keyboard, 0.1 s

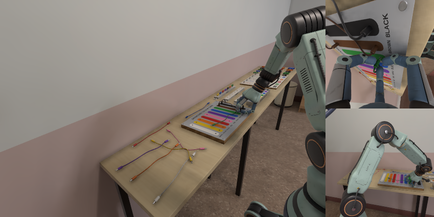R 400 459 857, -50 86 9, 6 14 -99, 17, tips 0 -18 132, 13 7 131, -15 9 132. Base. Camera 495, -4 42 91, 100 9 0

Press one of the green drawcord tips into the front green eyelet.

> z5 index 1 1 1
